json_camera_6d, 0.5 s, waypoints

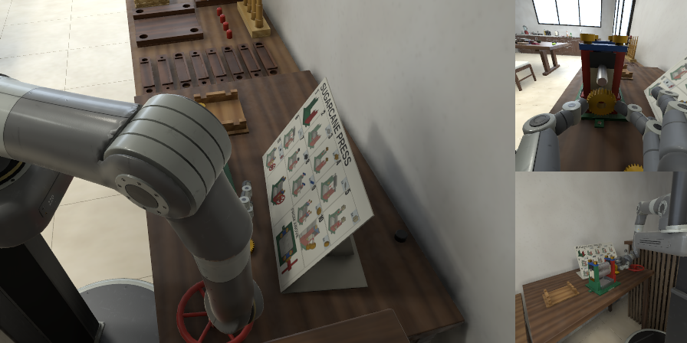R -112 78 954, -26 -55 80, 97 -19 18, 43, tips 0 -34 175, 30 94 176, 0 33 177, -30 95 176. Base. Camera 845, 0 -69 -73
{"arm": {"position": [-0.112, 0.078, 0.954], "rotation": [-0.049, -0.817, -0.575, 0.966, -0.186, 0.181], "gripper": 0.043, "thumb": [0.000, -0.034, 0.175], "index": [0.030, 0.094, 0.176], "middle": [0.000, 0.033, 0.177], "ring": [-0.030, 0.095, 0.176]}, "base": [0.000, 0.000, 0.000]}

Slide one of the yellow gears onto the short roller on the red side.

{"arm": {"position": [-0.116, 0.074, 0.959], "rotation": [-0.050, -0.817, -0.574, 0.966, -0.187, 0.181], "gripper": 0.029, "thumb": [0.000, -0.013, 0.168], "index": [0.030, 0.094, 0.176], "middle": [0.000, 0.002, 0.167], "ring": [-0.030, 0.095, 0.176]}, "base": [0.000, 0.000, 0.000]}
